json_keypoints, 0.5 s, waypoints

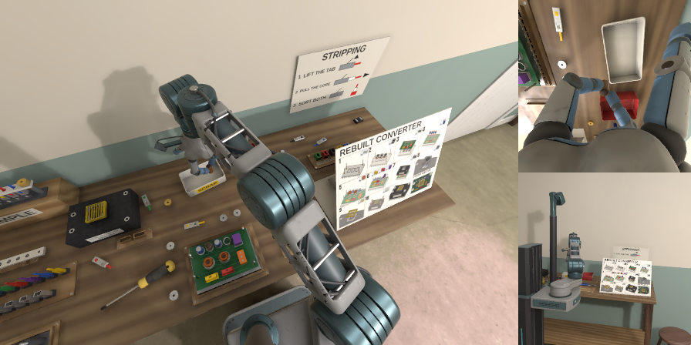R -61 629 147, 0 -1 -100, 70 71 -1, 13, tips 0 -16 156, 120 0 142, 0 16 156, -120 0 142. Base. Head 70 58. Camera -36 228 696, 18 50 -85, 94 -34 0
{"arm": {"points": [-61.6, 630.7, 267.4, -72.8, 617.5, 147.5, -49.9, 640.6, 147.2], "thumb": [0.0, -15.8, 156.1], "index": [120.0, 0.0, 141.8], "middle": [0.0, 15.8, 156.4], "ring": [-119.9, 0.0, 141.9]}, "base": [0.0, 0.0, 0.000], "head": [1.220, 1.012]}

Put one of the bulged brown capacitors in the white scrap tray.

{"arm": {"points": [-60.4, 662.7, 222.8, -68.1, 655.6, 102.9, -52.7, 668.4, 102.8], "thumb": [0.0, -7.7, 152.1], "index": [119.5, 0.0, 141.4], "middle": [0.0, 0.5, 148.0], "ring": [-119.5, 0.0, 141.5]}, "base": [0.1, 0.0, 0.000], "head": [1.219, 1.012]}
